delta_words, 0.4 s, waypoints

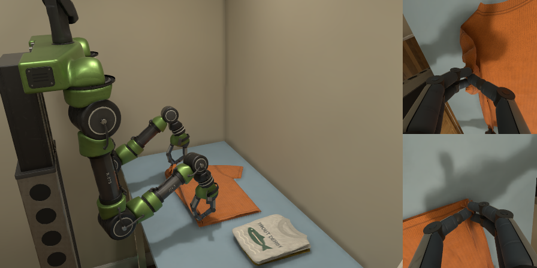R -32 851 1154, -26 96 -10, -95 -27 -17, 0, tips 0 -6 141, 12 5 143, -12 6 144. L -151 778 1481, -26 96 -10, 96 26 1, 0, tips 0 4 142, 12 -6 144, -12 -7 144. Base. Camera 1693, -1 39 92, 100 3 0

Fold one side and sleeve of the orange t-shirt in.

R right 11 down 3 away 4 tipnear 1 tipleft 3t500517491i500487494m500485493 L right 34 down 25 away 13 tipnear 1 tipleft 3t500483490i500516492m500515493 B500500500
